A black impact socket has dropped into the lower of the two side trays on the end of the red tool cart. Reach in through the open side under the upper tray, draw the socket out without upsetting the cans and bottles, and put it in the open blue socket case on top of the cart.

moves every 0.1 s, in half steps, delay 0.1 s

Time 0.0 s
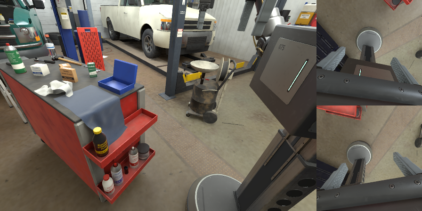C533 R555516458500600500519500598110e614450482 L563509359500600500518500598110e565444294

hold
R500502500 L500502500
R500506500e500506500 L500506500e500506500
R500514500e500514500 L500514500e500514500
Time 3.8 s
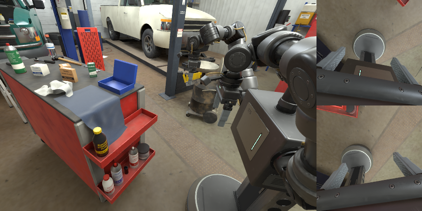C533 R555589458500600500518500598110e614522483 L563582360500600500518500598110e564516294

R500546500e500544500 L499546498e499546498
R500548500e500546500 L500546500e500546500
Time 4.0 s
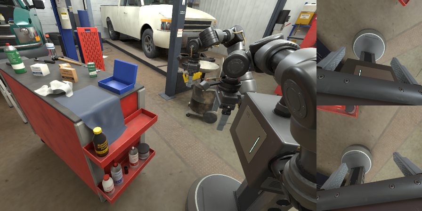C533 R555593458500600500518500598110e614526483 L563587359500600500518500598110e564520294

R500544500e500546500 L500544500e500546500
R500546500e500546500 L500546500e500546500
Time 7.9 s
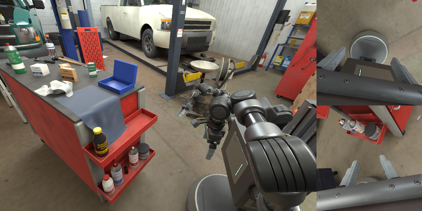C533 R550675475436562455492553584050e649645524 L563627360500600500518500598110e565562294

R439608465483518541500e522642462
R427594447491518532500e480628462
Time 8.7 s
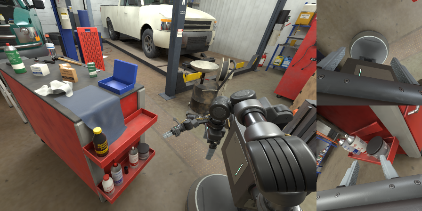C533 R521706449412539473497552585050e634703503 L563627360500600500518500598110e565561294

R428526390521524487500
R432520389522524485500
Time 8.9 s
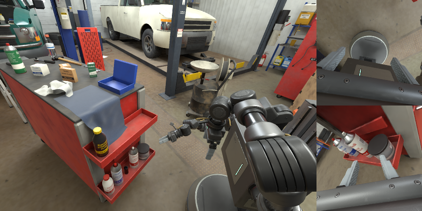C533 R513709438412543483505546589050e619711493 L563627360500600500518500598110e565561294

R434518389524526482500
R434516389526526482500
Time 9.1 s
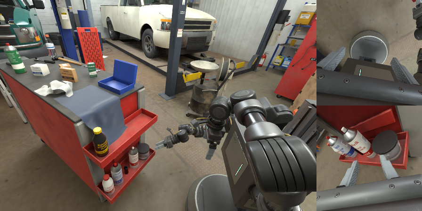C533 R505712424414550496517537591050e597716475 L563627359500600500518500598110e565561294

R433520391528528481500
R427528399528528481500
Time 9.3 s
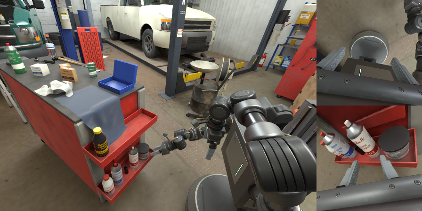C533 R500713416416554506525529592050e589715469 L563627360500600500518500598110e565561294

R420536410526528483500
R411546429526526488500
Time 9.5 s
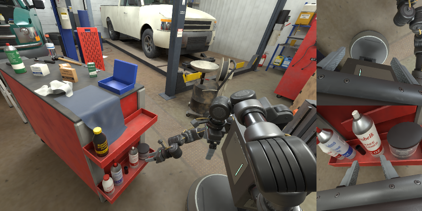C533 R492716406421558519536519591050e575709458 L563627359500600500518500598110e565561294

R408554447524524490500
R418550465519520494500
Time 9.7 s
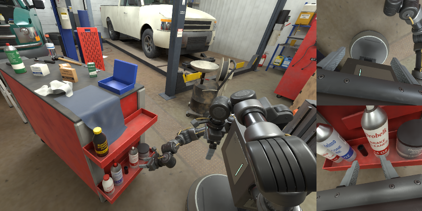C533 R483720399425558532545509589050e564700448 L563627359500600500518500598110e565561294

R433542473513516496500
R462526485507508496500 L500500500
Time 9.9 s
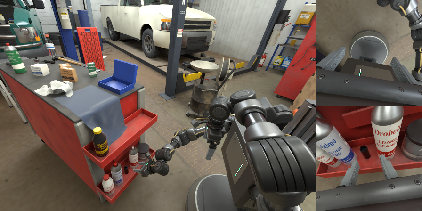C533 R475725396429557541551502586050e556692438 L563627359500600500518500598110e565561294

R486512494501502497500
hold
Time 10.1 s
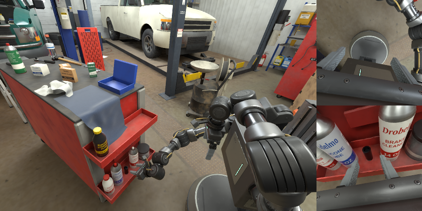C533 R472727394431557544553499585050e553688431 L563627359500600500518500598110e565561294

hold
hold
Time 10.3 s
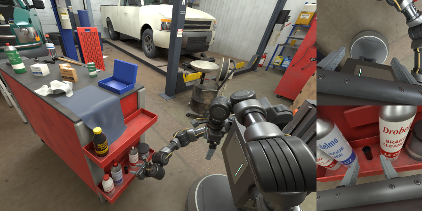C533 R472727394430557544553500585050e553688431 L563627360500600500518500598110e565561294

hold
R480518508496500493497
R457536516492500488500
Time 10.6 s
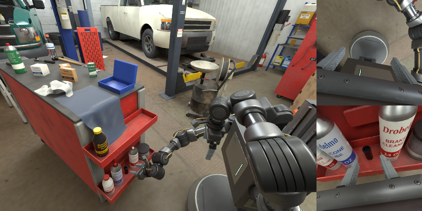C533 R472727394430557543553500585050e553688432 L563627359500600500518500598110e565561294

R444548522492500488500
R445550525493500492500
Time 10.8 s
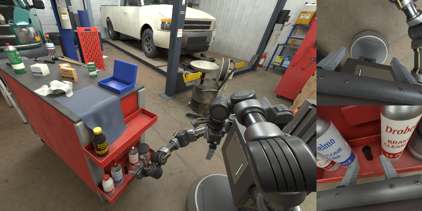C533 R466731396434562542553500585047e552685428 L563627359500600500518500598110e565561294

R453546525
R459536523
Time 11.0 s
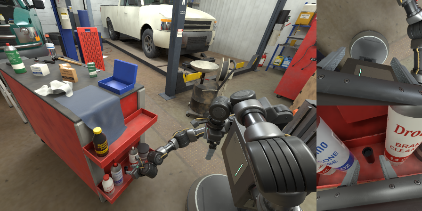C533 R462735398435564541553500585047e552684427 L563627359500600500518500598110e565561294

R468528518
R476522516
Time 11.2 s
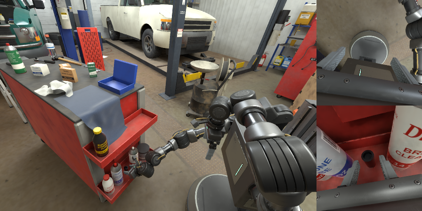C533 R457740401436565541553500585047e551682422 L563627359500600500518500598110e565561294

R486514509
hold
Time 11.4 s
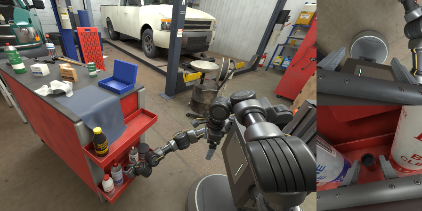C533 R455741402435565541553500585047e551682421 L563627359500600500518500598110e565561294

R500500500
hold
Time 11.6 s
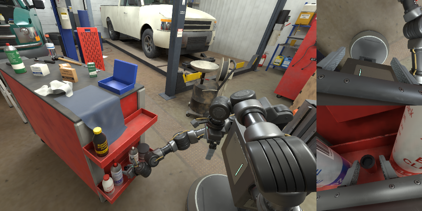C533 R455742403435565541553500585047e551682420 L563627359500600500518500598110e565561294

hold
R500500500500500500460
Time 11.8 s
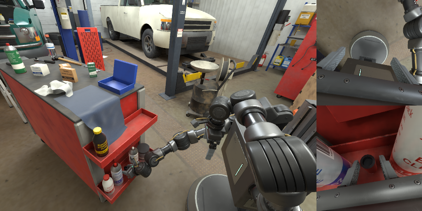C533 R455742403435565540553500585047e551682420 L563627359500600500518500598110e565561294

R500500500500500500460
R500500500500500500460
hold
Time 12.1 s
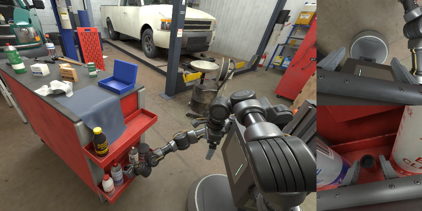C533 R455742403435565540553500585047e551682420 L563627359500600500518500598110e565561294

R500500500500500500468
hold
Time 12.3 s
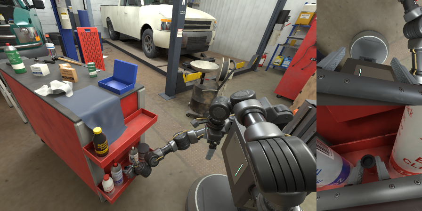C533 R455742403435565540553500585029e551682420 L563627359500600500518500598110e565561294

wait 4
R500496500e498492501 L500496500
R500488500e498484501 L500488500e500490500
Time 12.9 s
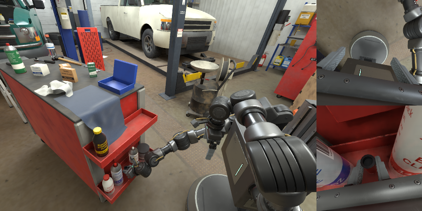C533 R455742403435565540553500585029e551682420 L563627359500600500518500598110e565561294

R500474500e498472501 L500476500e500476500
R500460500e499462503 L503462501e500462500
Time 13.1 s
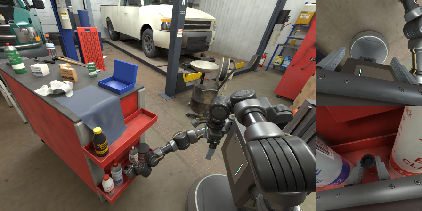C533 R455741403435565540553500585029e551679420 L563626359500600500518500598110e565559294

R500446500e499454504 L500450500e504452501
R500440500e498450507 L500442500e507448502
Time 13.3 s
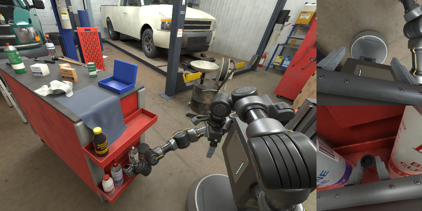C533 R455737403435565540553500585029e551675421 L563621359500600500518500598110e566555294

R502444499e498450507 L500446500e506450500
R500450500e499454504 L502452499e503454501
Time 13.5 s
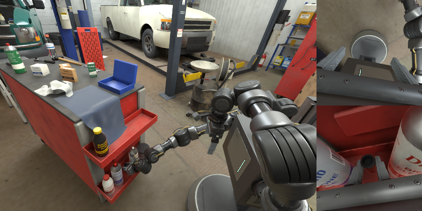C533 R455732403435565540553500585029e550672421 L563617359500600500518500598110e566552294

R500458500e500456500 L502458499e498456501
R500458500e500456500 L500458500e498456501
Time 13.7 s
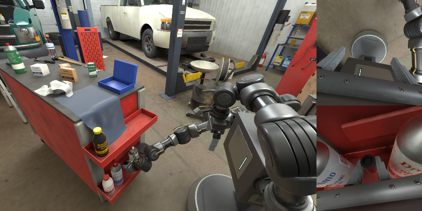C533 R455726403435565540553500585029e550665421 L563611359500600500518500598110e567545294

R500456500e501456502 L500456500e500456500
R500454500e501456502 L500456500e498456501
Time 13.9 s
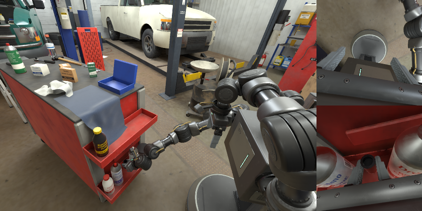C533 R455723403435565540553500585029e550663421 L563608359500600500518500598110e567543294

R500454500e499454503 L502454499e500456500
R502456499e501456502 L500458500e498456501
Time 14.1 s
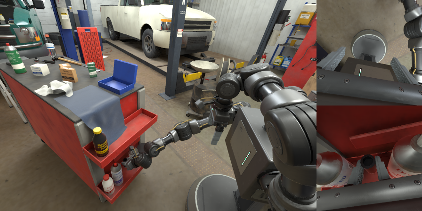C533 R455717403435565540553500585029e550657421 L563602359500600500518500598110e567537294

R500454500e501456502 L500456500e500456500
R500454500e501456502 L500456500e500454500
